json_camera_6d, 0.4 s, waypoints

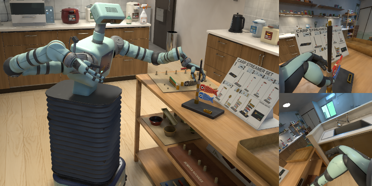R -163 -85 1188, 84 25 48, 28 57 -78, 81, tips 13 -10 103, 18 89 104, 3 90 105. L 344 -77 1664, 9 94 -32, -98 3 -18, 30, tips 12 -18 105, 20 -60 106, 5 -60 106. Base. Camera 732, 3 -92 -39
{"right": {"position": [-0.163, -0.085, 1.188], "rotation": [0.472, -0.783, -0.404, 0.276, 0.567, -0.776], "gripper": 0.081, "thumb": [0.013, -0.010, 0.103], "index": [0.018, 0.089, 0.104], "middle": [0.003, 0.090, 0.105]}, "left": {"position": [0.344, -0.077, 1.664], "rotation": [0.158, -0.335, -0.929, -0.983, 0.034, -0.179], "gripper": 0.030, "thumb": [0.012, -0.018, 0.105], "index": [0.020, -0.060, 0.106], "middle": [0.005, -0.060, 0.106]}, "base": [0.000, 0.000, 0.000]}

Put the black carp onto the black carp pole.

{"right": {"position": [-0.164, -0.085, 1.188], "rotation": [0.473, -0.783, -0.404, 0.276, 0.567, -0.776], "gripper": 0.081, "thumb": [0.013, -0.010, 0.103], "index": [0.018, 0.089, 0.104], "middle": [0.003, 0.090, 0.105]}, "left": {"position": [0.338, -0.112, 1.691], "rotation": [0.157, -0.335, -0.929, -0.983, 0.034, -0.179], "gripper": 0.031, "thumb": [0.013, -0.017, 0.105], "index": [0.020, -0.060, 0.106], "middle": [0.005, -0.061, 0.106]}, "base": [0.000, 0.000, 0.000]}
